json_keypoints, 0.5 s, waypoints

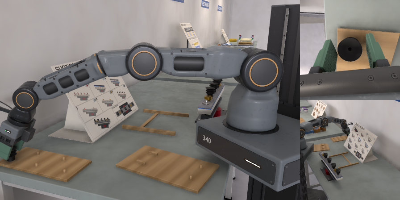R 690 -348 44, 35 -27 -90, -61 -79 0, 54. Base. Camera 711 551 416, -47 -84 -27, -87 49 0
{"arm": {"points": [648.6, -315.5, 152.0, 713.1, -318.8, 44.4, 667.8, -377.1, 44.4]}, "base": [0.0, 0.0, 0.000]}

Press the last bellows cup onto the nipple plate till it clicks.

{"arm": {"points": [648.6, -315.4, 152.0, 696.7, -340.0, 44.4, 684.4, -355.8, 44.4]}, "base": [0.1, -0.1, 0.000]}
